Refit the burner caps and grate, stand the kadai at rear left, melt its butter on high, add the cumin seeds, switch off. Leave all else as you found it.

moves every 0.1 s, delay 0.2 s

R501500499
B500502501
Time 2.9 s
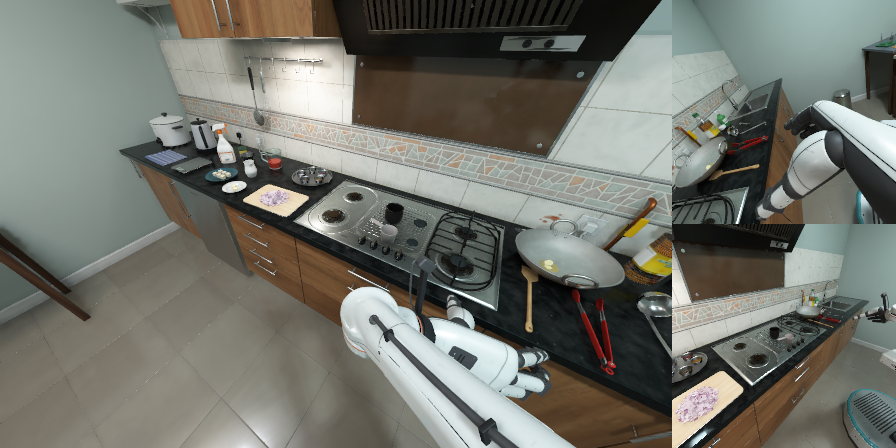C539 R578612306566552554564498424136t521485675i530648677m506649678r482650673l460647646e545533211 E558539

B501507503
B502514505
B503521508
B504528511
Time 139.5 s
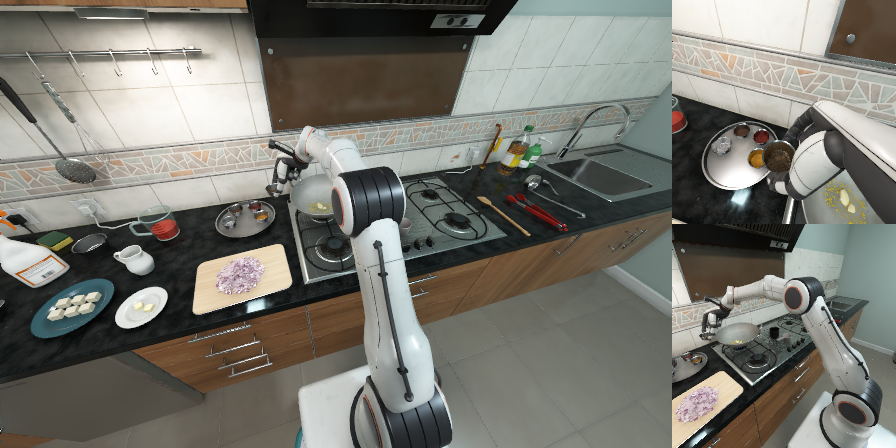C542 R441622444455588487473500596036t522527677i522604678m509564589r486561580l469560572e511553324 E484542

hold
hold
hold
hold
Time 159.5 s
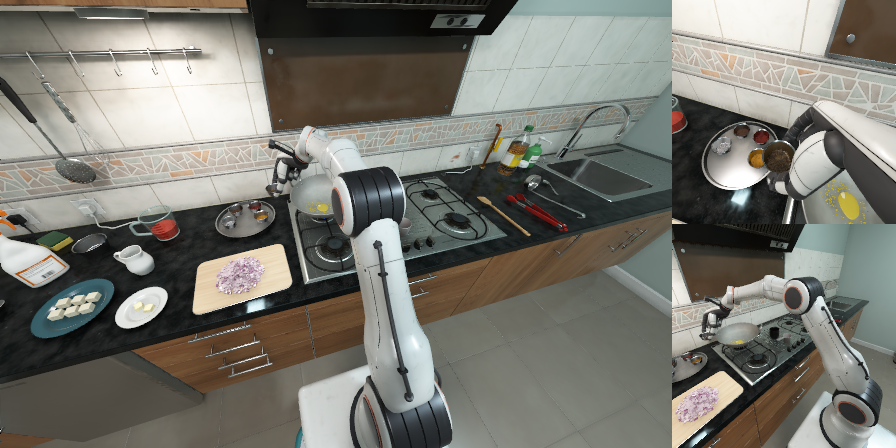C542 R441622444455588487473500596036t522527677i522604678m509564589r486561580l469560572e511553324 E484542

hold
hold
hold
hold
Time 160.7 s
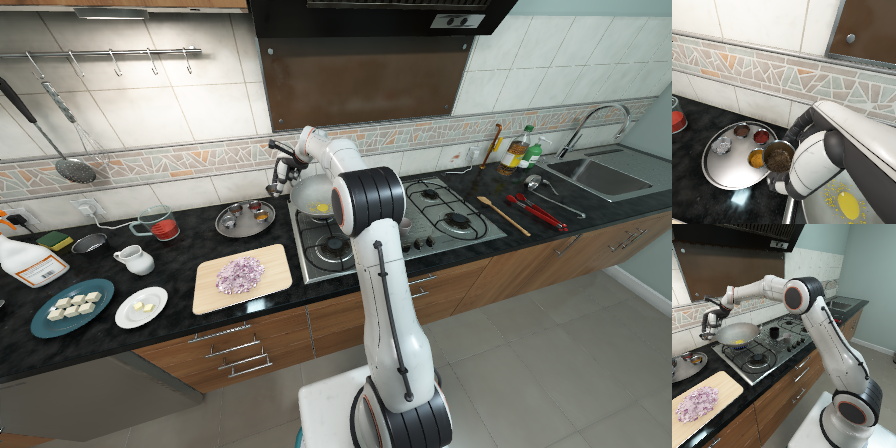C542 R441622444455588487473500596036t522527677i522604678m509564589r486561580l469560572e511553324 E484542

hold
hold
hold
hold
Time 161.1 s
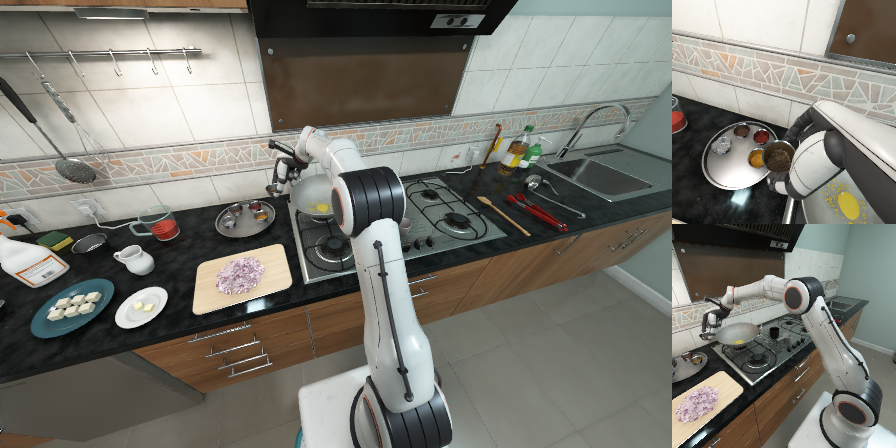C542 R441622444455588487473500596036t522527677i522604678m509564589r486561580l469560572e511553324 E484542

hold
hold
hold
hold
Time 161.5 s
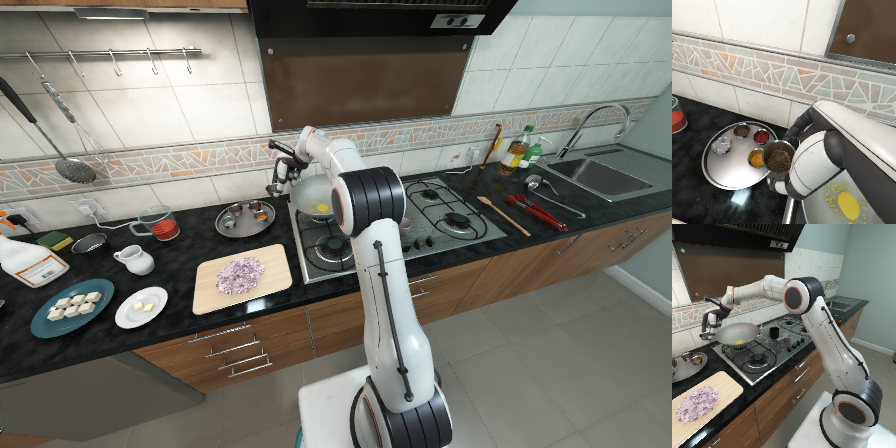C542 R441622444455588487473500596036t522527677i522604678m509564589r486561580l469560572e511553324 E484542

hold
hold
hold
hold
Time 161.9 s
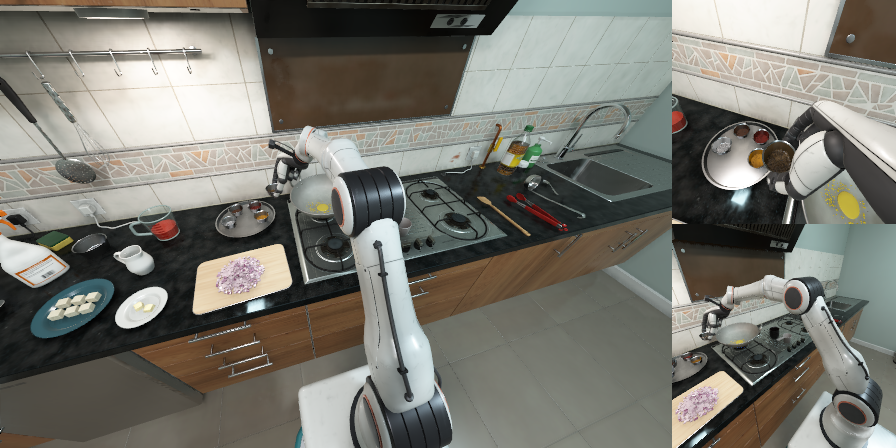C542 R441622444455588487473500596036t522527677i522604678m509564589r486561580l469560572e511553324 E484542

hold
hold
hold
hold
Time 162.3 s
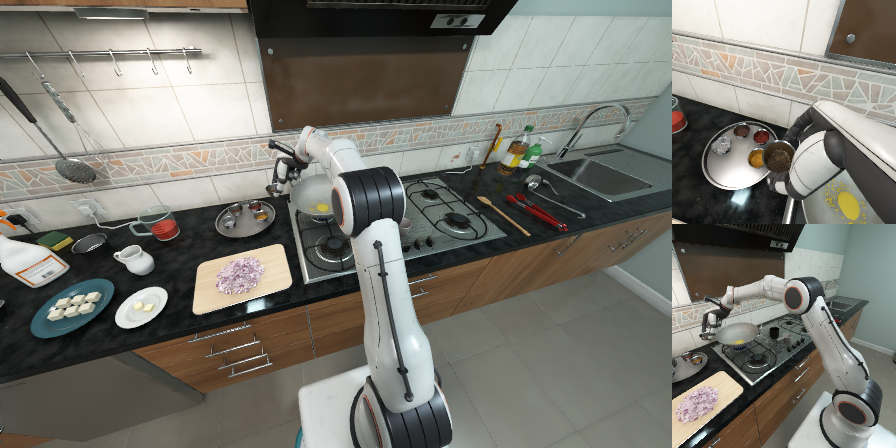C542 R441622444455588487473500596036t522527677i522604678m509564589r486561580l469560572e511553324 E484542

hold
hold
hold
hold
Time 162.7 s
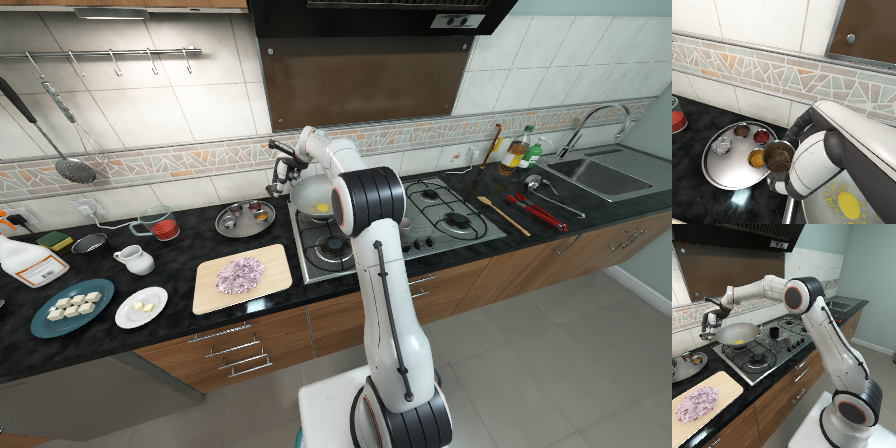C542 R441622444455588487473500596036t522527677i522604678m509564589r486561580l469560572e511553324 E484542

hold
hold
hold
hold
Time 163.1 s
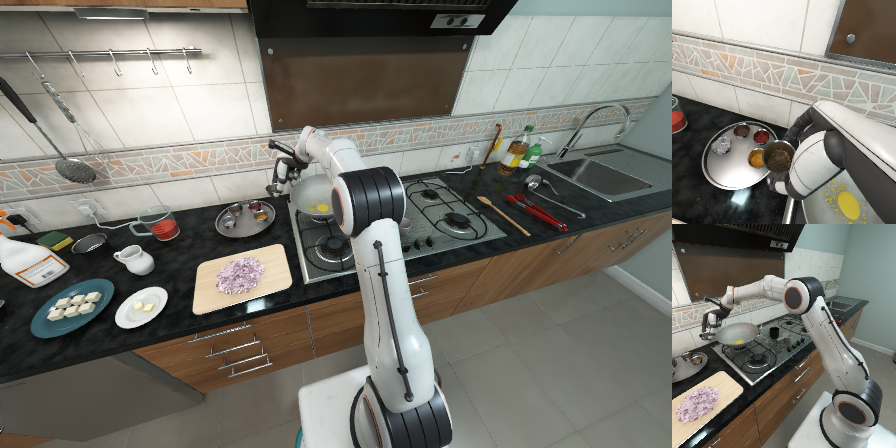C542 R441622444455588487473500596036t522527677i522604678m509564589r486561580l469560572e511553324 E484542

hold
hold
hold
hold
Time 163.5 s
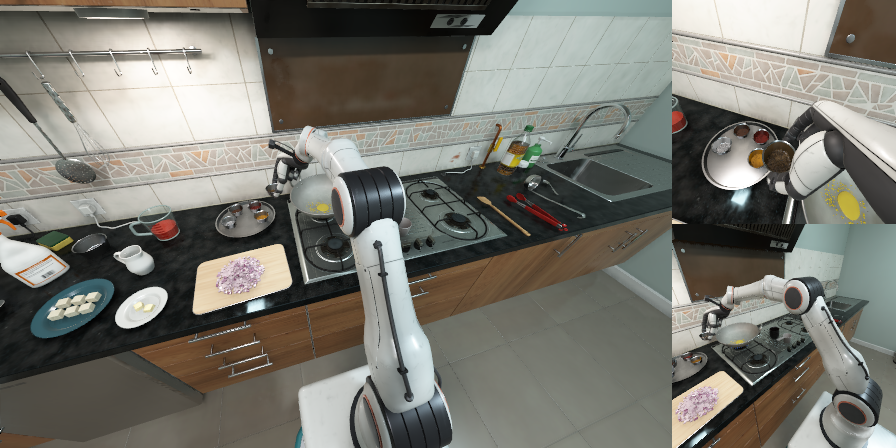C542 R441622444455588487473500596036t522527677i522604678m509564589r486561580l469560572e511553324 E484542

hold
hold
hold
hold
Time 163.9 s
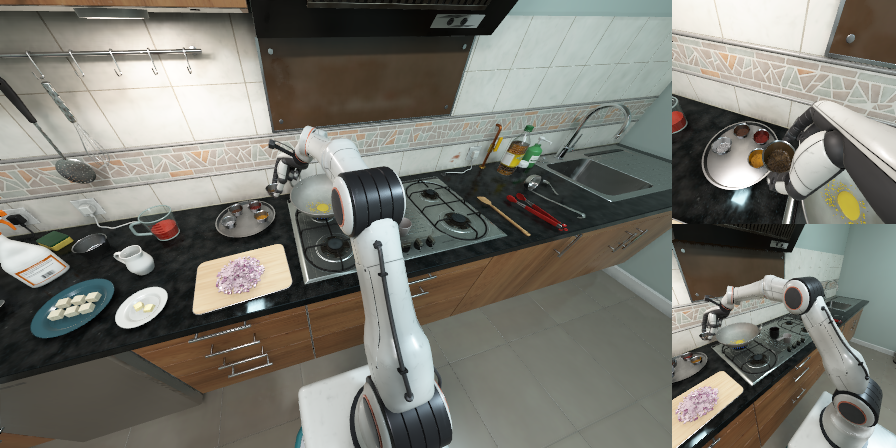C542 R441622444455588487473500596036t522527677i522604678m509564589r486561580l469560572e511553324 E484542

hold
hold
hold
hold
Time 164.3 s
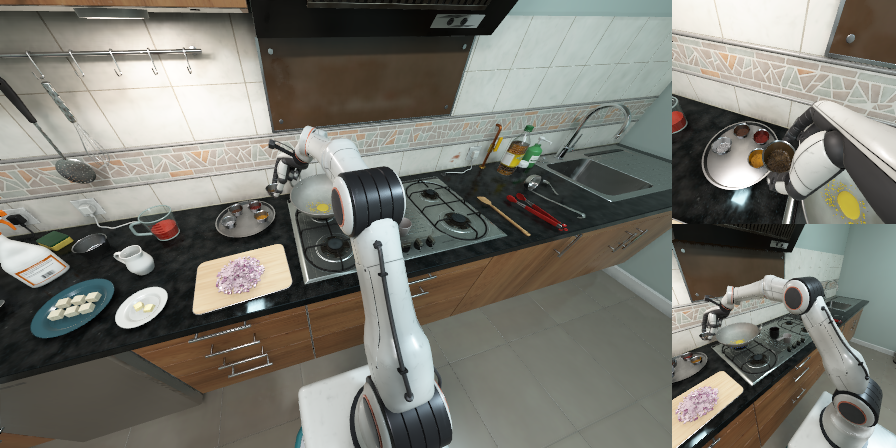C542 R441622444455588487473500596036t522527677i522604678m509564589r486561580l469560572e511553324 E484542

hold
hold
hold
hold
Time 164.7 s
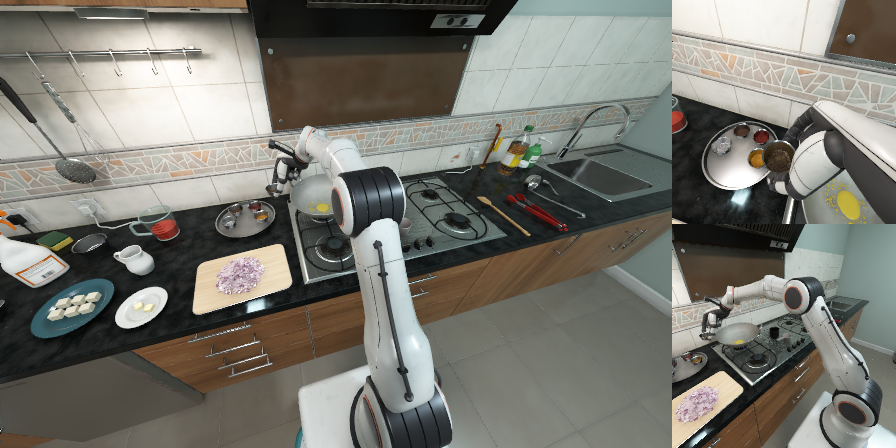C542 R441622444455588487473500596036t522527677i522604678m509564589r486561580l469560572e511553324 E484542

hold
hold
hold
hold
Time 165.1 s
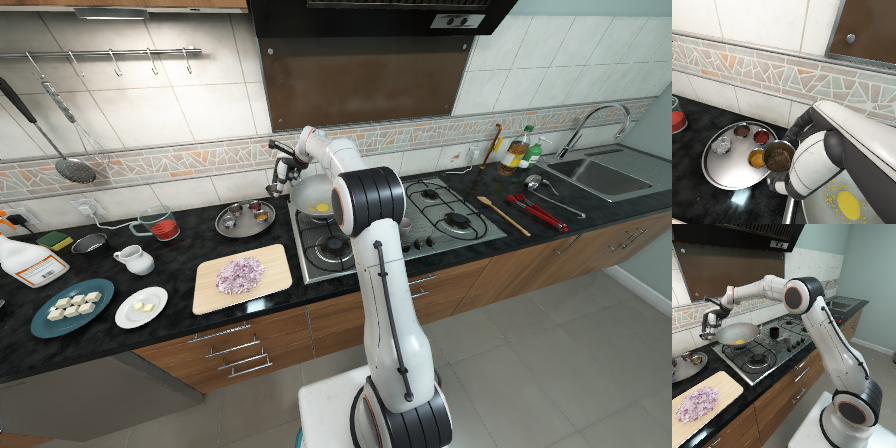C542 R441622444455588487473500596036t522527677i522604678m509564589r486561580l469560572e511553324 E484542

hold
hold
hold
hold
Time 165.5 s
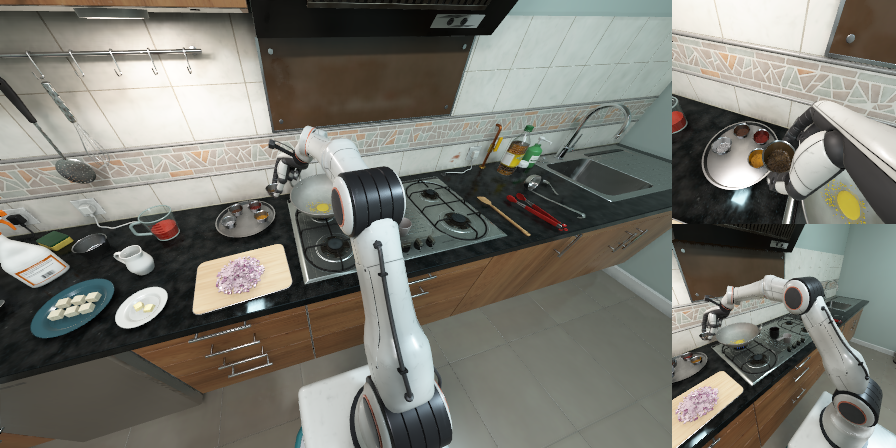C542 R441622444455588487473500596036t522527677i522604678m509564589r486561580l469560572e511553324 E484542

hold
hold
R510500502
R520501506
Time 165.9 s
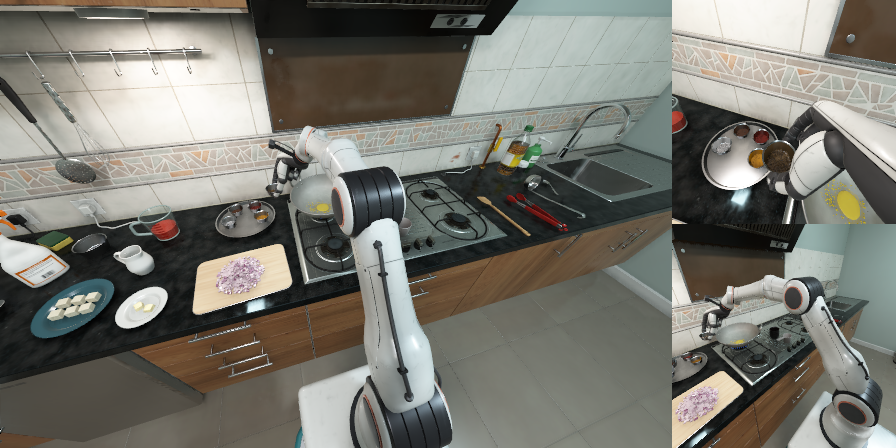C542 R441622444455588487473500596036t522527677i522604678m509564589r486561580l469560572e511553324 E484542

R531502509
R536503511
R540504512
R539504512
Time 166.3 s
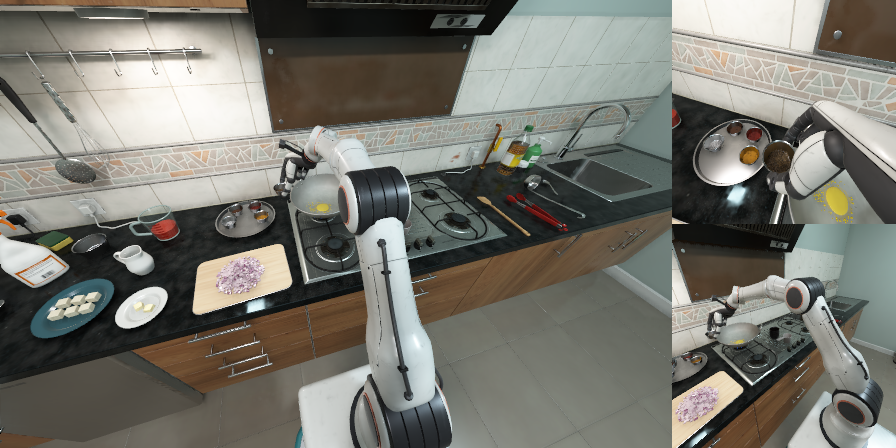C542 R453623448455588487473500596036t522527677i522604678m509564589r486561580l469560572e515554326 E484542

R539503512
R539503513
R538504512
R539504512
